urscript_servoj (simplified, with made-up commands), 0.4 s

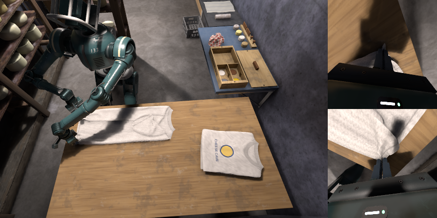R joints 55 38 -83 119 -121 89 15, 338 -112 16, 1 1 -100, 90 -44 0, 5. L joints 79 -9 -107 37 -84 72 19, 558 -29 17, 0 -1 -100, -45 -89 1, 3. Torso joints 406. Base. Camera 786 661 1060, -50 -15 -85, -25 97 -3
right: servoj([0.9644, 0.6685, -1.4526, 2.0711, -2.1175, 1.5490, 0.2595])
right: rq_move(245)
left: servoj([1.3720, -0.1506, -1.8631, 0.6385, -1.4717, 1.2568, 0.3322])
left: rq_move(247)
set_torso([0.406])
set_base([0.000, 0.000, 0.0000])

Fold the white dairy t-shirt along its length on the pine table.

right: servoj([0.9604, 0.6677, -1.4565, 2.0616, -2.1183, 1.5449, 0.2548])
right: rq_move(240)
left: servoj([1.3665, -0.1539, -1.8643, 0.6306, -1.4727, 1.2534, 0.3283])
left: rq_move(255)
